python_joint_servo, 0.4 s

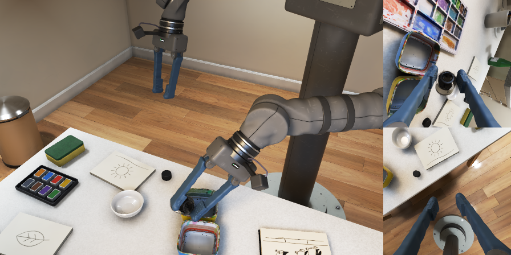R joints 95 32 -105 91 -119 76 -141, 632 -124 175, 27 10 -96, 4 -99 -10, 37. L joints 57 28 -59 67 57 -55 -67, 801 200 105, 69 -18 -70, 59 -41 69, 39. Camera 1085 577 671, -49 -63 -60, -78 62 -1
right.servo_j([1.652, 0.560, -1.833, 1.593, -2.076, 1.322, -2.458])
right.gripper.move(0.037)
left.servo_j([0.994, 0.493, -1.036, 1.167, 0.994, -0.953, -1.176])
left.gripper.move(0.039)

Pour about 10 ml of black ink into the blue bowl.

left.servo_j([0.984, 0.491, -1.005, 1.139, 1.066, -0.925, -1.165])
left.gripper.move(0.000)
